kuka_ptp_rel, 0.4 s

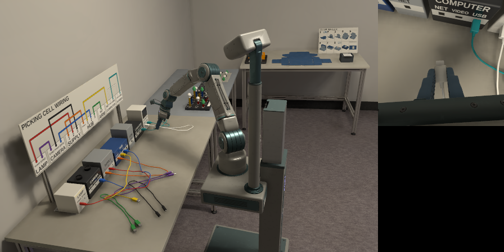R joints 53 35 28 97 10 35 -62, 599 -243 91, 41 17 -89, 39 -92 0, 19. Torso joints 483. Base. Camera -282 1405 980, 34 -83 -44, -94 -34 -8

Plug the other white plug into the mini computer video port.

PTP_REL {A1 -14.79, A2 7.48, A3 -11.51, A4 -10.40, A5 -1.97, A6 -4.71, A7 19.41}
GRIP(0.0)
